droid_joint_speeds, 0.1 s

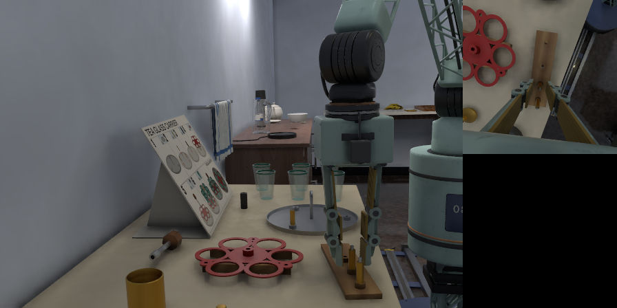R joints 27 44 97 0 39 -38, 755 -364 55, 0 0 -100, -19 98 0, 36. Torso joints 45. Camera 1535 -396 358, -96 -22 -16, -22 97 -4

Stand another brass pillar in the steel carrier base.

[0.00, -0.01, 0.01, 0.00, -0.01, 0.00, 0.80, 0.000]
